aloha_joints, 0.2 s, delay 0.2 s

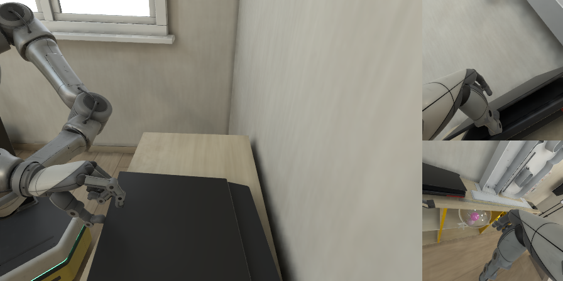R joints 75 69 -51 100 -110 81 -133, 651 -243 229, 0 0 -100, 100 0 0, 104, tips 9 -10 133, 25 112 135, 7 113 135, -11 113 131. L joints 55 18 -60 75 -27 -102 98, 791 146 100, 57 44 -69, -46 -53 -71, 24, tips 15 -23 122, 17 -79 123, 7 -47 80, -11 -44 71. Torso joints 554. Camera 1160 14 479, -59 62 -52, 71 71 4
[0.962, 0.320, -1.039, 1.305, -0.463, -1.773, 1.717, 0.23, 0.015, -0.023, 0.122, 0.017, -0.079, 0.123, 0.007, -0.047, 0.080, -0.011, -0.044, 0.071, 1.311, 1.200, -0.888, 1.748, -1.917, 1.406, -2.315, 1.00, 0.009, -0.010, 0.133, 0.025, 0.112, 0.135, 0.007, 0.113, 0.135, -0.011, 0.113, 0.131, 0.554]

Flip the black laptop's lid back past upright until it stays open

[0.943, 0.306, -1.049, 1.273, -0.478, -1.754, 1.746, 0.18, 0.016, -0.026, 0.121, 0.017, -0.079, 0.123, 0.007, -0.047, 0.081, -0.010, -0.044, 0.072, 1.310, 1.200, -0.888, 1.748, -1.917, 1.405, -2.315, 1.00, 0.009, -0.010, 0.133, 0.025, 0.112, 0.135, 0.007, 0.113, 0.135, -0.011, 0.113, 0.131, 0.554]
